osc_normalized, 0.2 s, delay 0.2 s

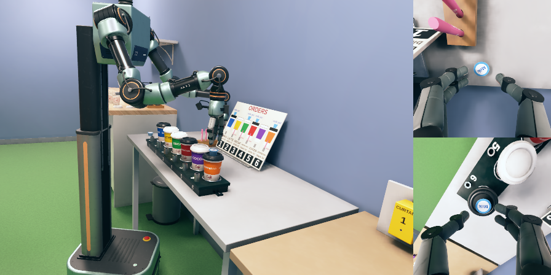R 519 -363 203, 0 0 -100, 30 96 0, 45, tips 0 -32 146, 12 31 147, -12 31 147. L 553 336 66, -1 -1 -100, -51 86 0, 49, tips 0 33 146, 12 -33 147, -12 -32 147. Base. Camera 526 -1372 459, -3 97 -24, 100 5 7

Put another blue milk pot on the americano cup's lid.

[0.000, 0.000, 0.000, 0.000, 0.000, 0.000, 0.28, 0.000, 0.000, 0.000, 0.000, 0.000, 0.000, 0.000, 0.000, 0.000, 0.000, 0.000, 0.000, 0.006, -0.001, -0.003, 0.25, 0.000, 0.000, 0.000, 0.000, 0.000, 0.000, 0.000, 0.000, 0.000, 0.000, 0.000, 0.000]
